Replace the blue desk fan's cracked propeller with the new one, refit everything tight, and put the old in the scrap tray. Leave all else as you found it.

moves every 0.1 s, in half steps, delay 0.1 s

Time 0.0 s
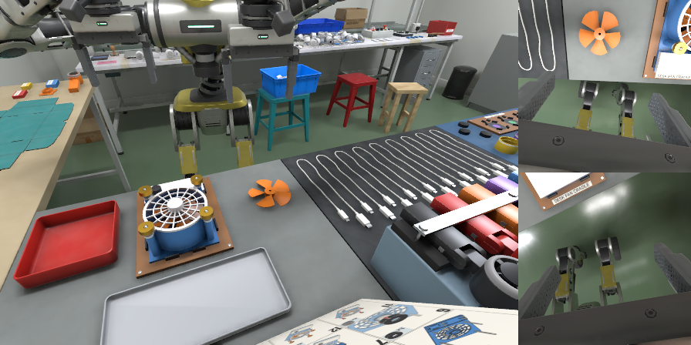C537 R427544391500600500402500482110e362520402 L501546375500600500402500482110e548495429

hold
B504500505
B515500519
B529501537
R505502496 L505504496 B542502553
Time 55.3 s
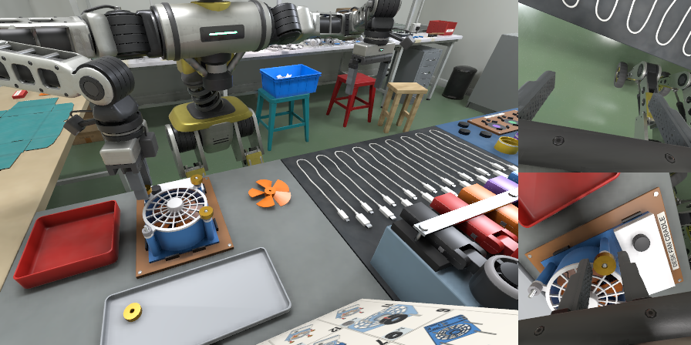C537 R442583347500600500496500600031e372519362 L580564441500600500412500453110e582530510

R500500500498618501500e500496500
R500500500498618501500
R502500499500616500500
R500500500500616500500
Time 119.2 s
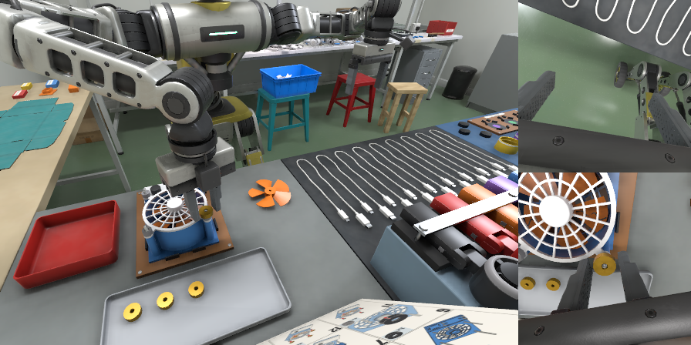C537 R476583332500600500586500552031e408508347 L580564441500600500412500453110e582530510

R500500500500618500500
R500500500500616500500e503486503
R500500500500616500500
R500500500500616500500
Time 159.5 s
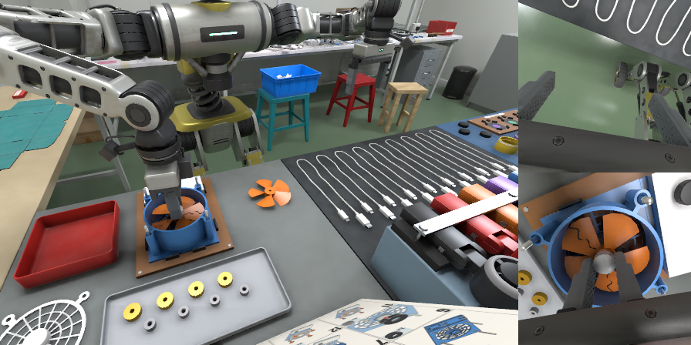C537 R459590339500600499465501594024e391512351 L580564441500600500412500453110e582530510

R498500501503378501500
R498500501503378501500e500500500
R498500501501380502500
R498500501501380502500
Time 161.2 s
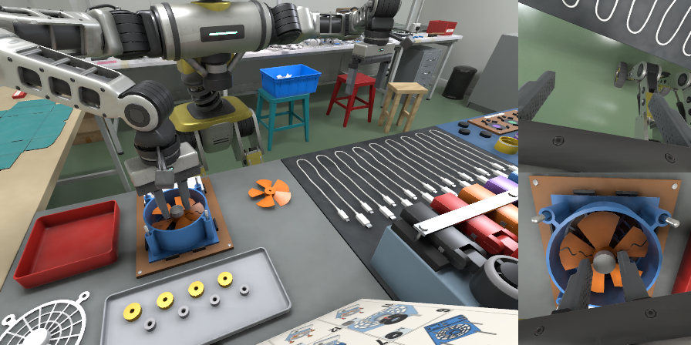C537 R459590339500600500414500450031e391513351 L580564441500600500412500453110e582530510

R500500500500620500500
R500500500500620500500e500498500
R500500500500622500500
R500500500500622500500e504492500
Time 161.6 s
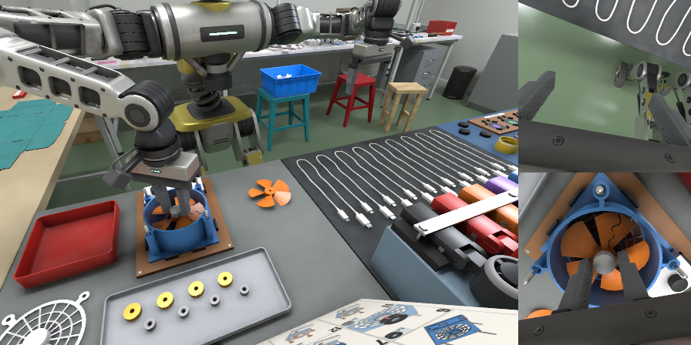C537 R459590339500600500410500544031e391513351 L580564441500600500412500453110e582530510

R500500500500622500500
R500498500498622501500
R501500502500620500500
R500500500500620500500e500498500
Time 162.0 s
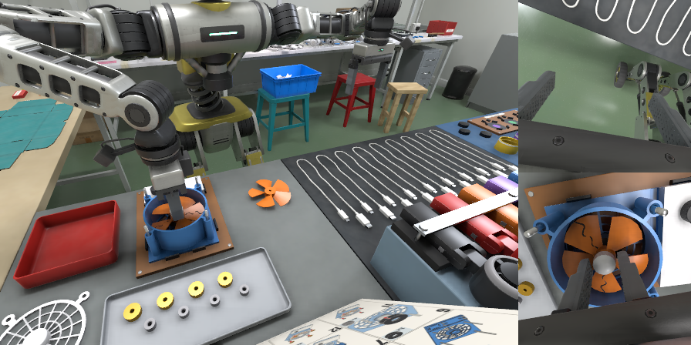C537 R459590339500600500468500595031e391512351 L580564441500600500412500453110e582530510

R500500500500622500500
R500500500498622501500e504490500
R498502501500620500500
R500500500500620500500
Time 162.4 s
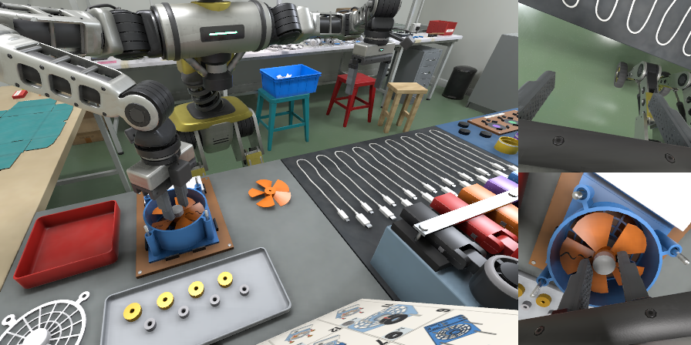C537 R459590339500600500554500584031e392511351 L580564441500600500412500453110e582530510

R500500500500622500500
R502500499498622501500e502496499
R500500500498622501500
R500498500500620500500e504492500
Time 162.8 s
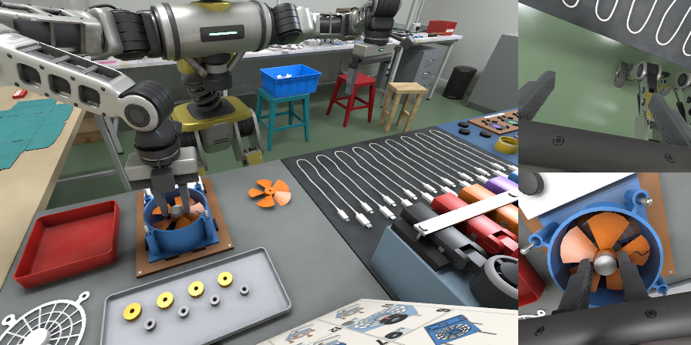C537 R459590339500600500599500511031e392511351 L580564441500600500412500453110e582530510

R500500500500620500500
R500500500500622500500
R500500500500614500500
R500500500500572500500
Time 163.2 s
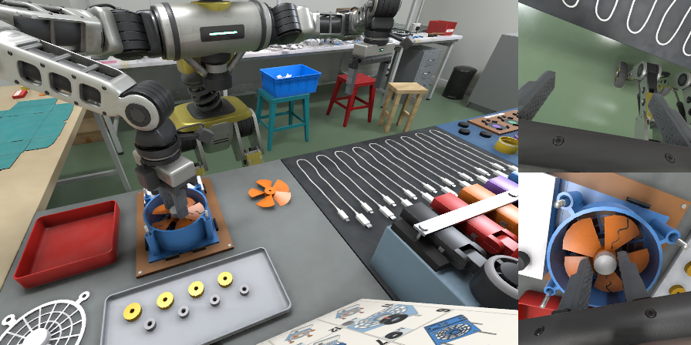C537 R459590339500600500571500430031e392510351 L580564441500600500412500453110e582530511

hold
hold
hold
R500500500500488500469
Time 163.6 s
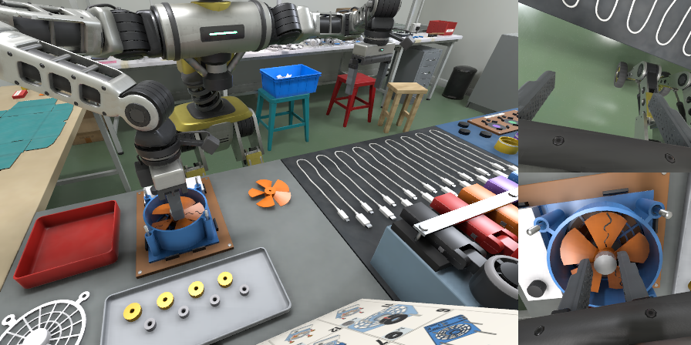C537 R459590339500600500545500411031e392511351 L580564441500600500412500453110e582530511

R500500500500472500500e504492500
R500500500500434500500
R498500501500398500500
R498500501500382500500
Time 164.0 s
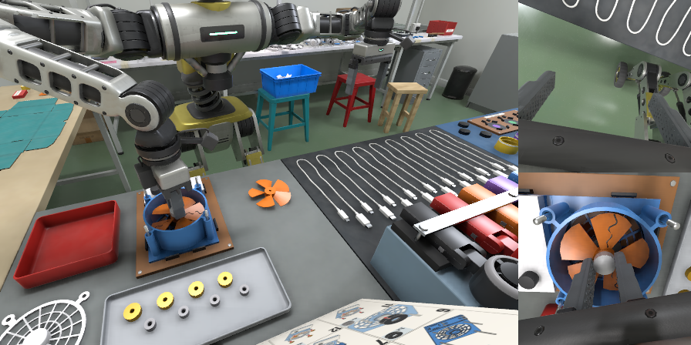C537 R459590339500600500566500425024e392510351 L580564441500600500412500453110e582530510

R498500501501380502500e502502499
R498500501501380502500
R498500501502378499500
R498500501502378499500e500500500
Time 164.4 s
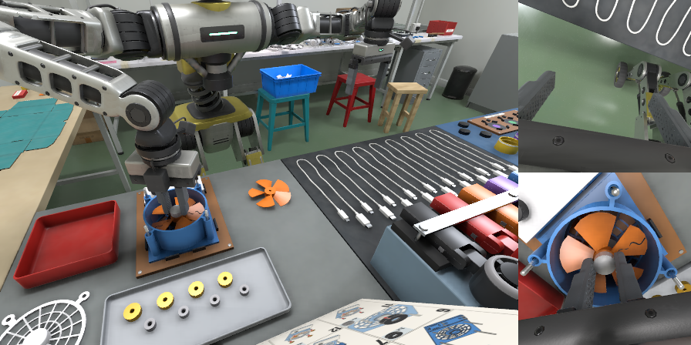C537 R459590339500600500599500513024e392511351 L580564441500600500412500453110e582530510

R500500500501380502500
R500500500500380500500
R500500500502378499500
R500500500500378500500e500502500
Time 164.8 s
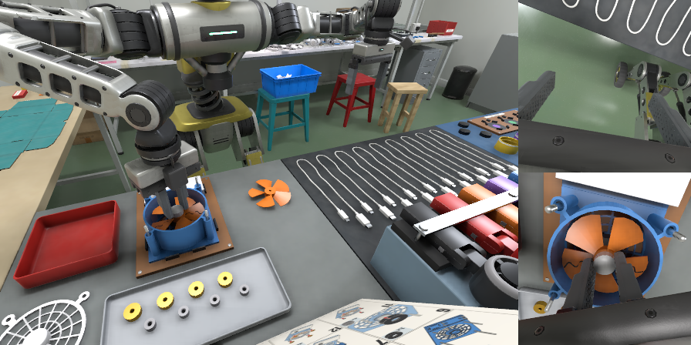C537 R459590339500600500552500586024e391512351 L580564441500600500412500453110e582530511

R501500502500378500500
R501500502502378499500
R499500503503380501500e500500500
R499500503503380501500
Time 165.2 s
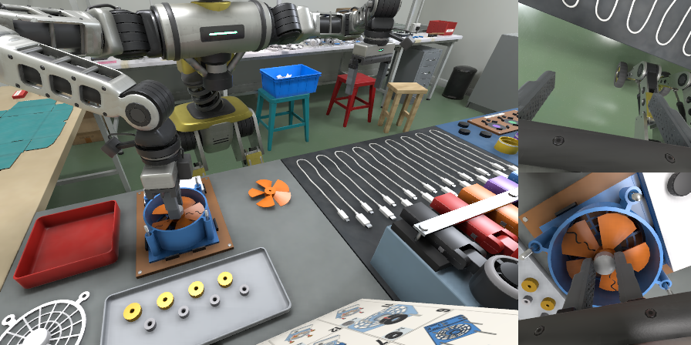C537 R459590339500600499476501597024e391512351 L580564441500600500412500453110e582530511

R499500503503378501500
R499500503503378501500e502500499
R499500503503378501500
R499500503503380501500
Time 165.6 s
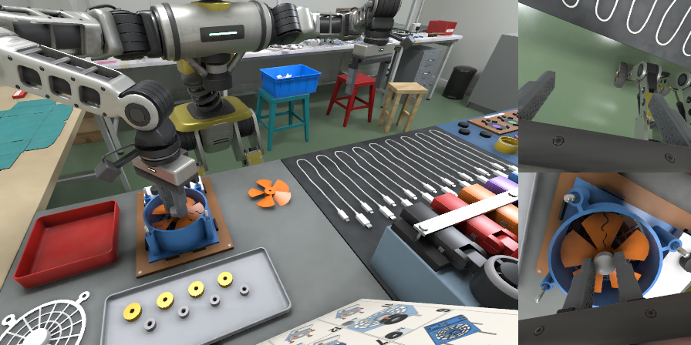C537 R459590339500600499409501542024e391513351 L580564441500600500412500453110e582530510

R499500503501380502500e502500499
R499500503501378502500
R499500503501386502500
R499500503501428502500
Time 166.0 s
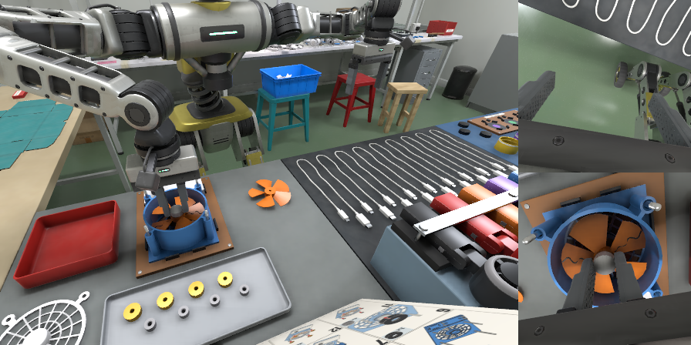C537 R459590339501600499416500447024e391513351 L580564441500600500412500453110e582530511

hold
R499500503501496502500
hold
hold
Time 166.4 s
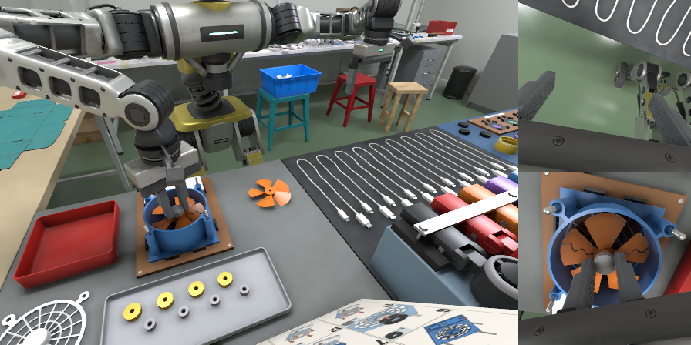C537 R459590339500600500429500430024e391514351 L580564441500600500412500453110e582530511

R499500503501512502515
R499500503501530502507e500494500
R500500500500568500500
R499500498500602500500
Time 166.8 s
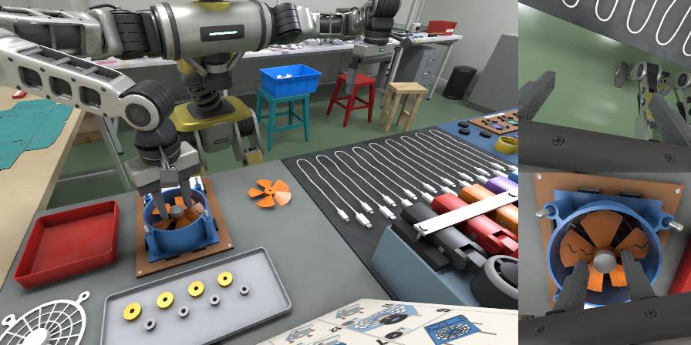C537 R459590340500600500419500442039e391513351 L580564441500600500412500453110e582530511

R499500498500618500500e504494500
R500500500498620501500
R500498500498622501500
R500500500500622500500
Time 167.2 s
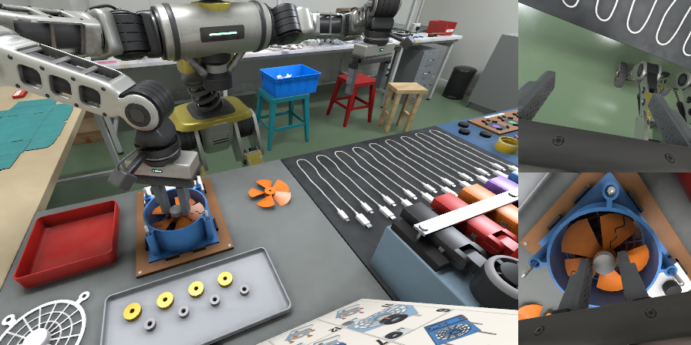C537 R459590339500600500406500534031e391513351 L580564441500600500412500453110e582530510

R500500500500622500500e500498500
R500500500500620500500
R500500500498620501500e504490500
R500500500498622501500
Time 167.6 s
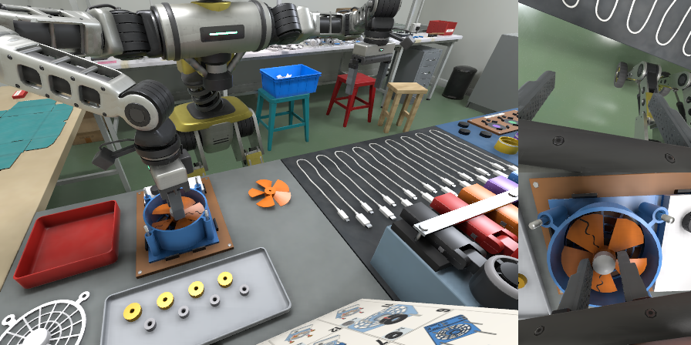C537 R459590339500600500467500595031e392512351 L580564441500600500412500453110e582530510

R501500502500622500500
R500500500500622500500
R500500500498620501500e500496500
R500500500498620501500
